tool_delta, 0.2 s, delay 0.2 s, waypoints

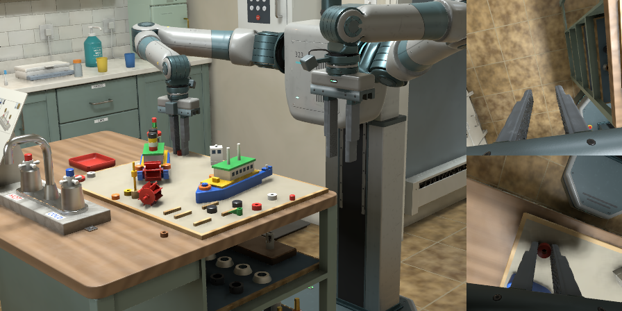R -179 584 2145, 0 100 0, 83 0 -56, 22. L 208 400 1412, 0 100 0, -65 0 76, 40. Base. Camera 611, -1 27 96, 100 3 0

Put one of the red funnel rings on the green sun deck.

R489520470500500500478 L500499500499500500500 B500500500
